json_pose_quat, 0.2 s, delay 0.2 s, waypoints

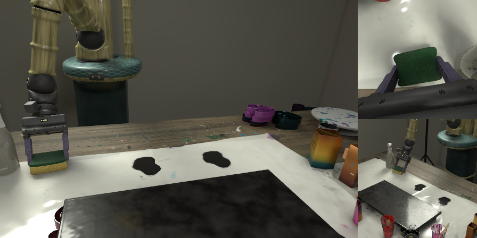R 582 -32 26, 54 15 -83, 27 -96 0, 79. Camera 1208 249 402, -92 13 -38, 12 99 4
{"arm": {"position": [0.582, -0.032, 0.026], "rotation": [0.041, -0.946, -0.132, -0.292], "gripper": 0.079}}

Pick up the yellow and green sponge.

{"arm": {"position": [0.580, -0.030, 0.026], "rotation": [0.041, -0.947, -0.132, -0.291]}}
